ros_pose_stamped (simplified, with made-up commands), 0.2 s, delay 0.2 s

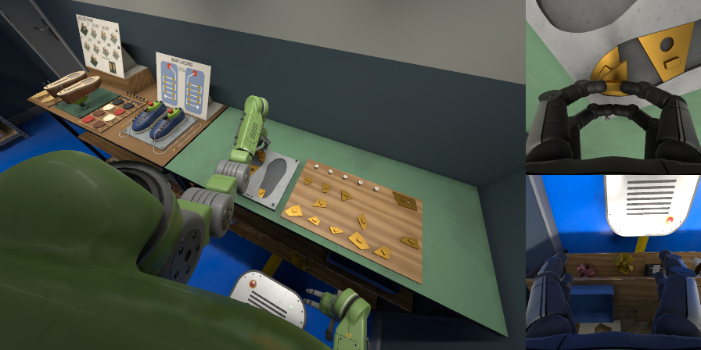R 189 -187 686, 0 0 -100, 0 100 0, 126, tips 18 -74 147, 18 74 147, -18 74 147, -18 -74 147. L 638 343 875, 3 3 -100, -88 47 -1, 14, tips 18 15 130, 18 -16 130, -18 -6 129, -18 6 129. Base. Head 27 54. Camera 97 34 1535, 52 26 -82, 46 -89 0
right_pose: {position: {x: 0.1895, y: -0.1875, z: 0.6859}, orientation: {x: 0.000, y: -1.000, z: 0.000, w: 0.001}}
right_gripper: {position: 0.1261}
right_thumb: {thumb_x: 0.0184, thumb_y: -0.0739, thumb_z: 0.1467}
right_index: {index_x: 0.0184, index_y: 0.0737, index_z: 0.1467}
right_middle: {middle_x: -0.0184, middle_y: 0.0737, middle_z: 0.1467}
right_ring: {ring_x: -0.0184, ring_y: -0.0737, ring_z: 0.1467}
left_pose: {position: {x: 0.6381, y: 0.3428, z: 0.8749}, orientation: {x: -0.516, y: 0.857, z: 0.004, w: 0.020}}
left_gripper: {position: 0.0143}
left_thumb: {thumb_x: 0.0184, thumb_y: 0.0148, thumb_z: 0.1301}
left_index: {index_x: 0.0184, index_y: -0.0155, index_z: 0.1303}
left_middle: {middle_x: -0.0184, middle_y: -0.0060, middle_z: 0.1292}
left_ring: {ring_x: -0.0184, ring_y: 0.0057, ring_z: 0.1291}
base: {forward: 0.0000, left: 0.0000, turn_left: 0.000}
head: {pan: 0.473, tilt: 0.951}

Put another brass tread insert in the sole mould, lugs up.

right_pose: {position: {x: 0.1894, y: -0.1876, z: 0.6859}, orientation: {x: 0.000, y: -1.000, z: 0.000, w: 0.001}}
right_index: {index_x: 0.0184, index_y: 0.0736, index_z: 0.1467}
right_middle: {middle_x: -0.0184, middle_y: 0.0736, middle_z: 0.1467}
right_ring: {ring_x: -0.0184, ring_y: -0.0736, ring_z: 0.1467}
left_pose: {position: {x: 0.6480, y: 0.3669, z: 0.8568}, orientation: {x: -0.537, y: 0.843, z: 0.003, w: 0.026}}
left_gripper: {position: 0.0000}
left_thumb: {thumb_x: 0.0184, thumb_y: 0.0040, thumb_z: 0.1244}
left_index: {index_x: 0.0184, index_y: 0.0022, index_z: 0.1204}
left_middle: {middle_x: -0.0184, middle_y: 0.0090, middle_z: 0.1192}
left_ring: {ring_x: -0.0184, ring_y: -0.0092, ring_z: 0.1192}
base: {forward: 0.0001, left: -0.0001, turn_left: 0.000}
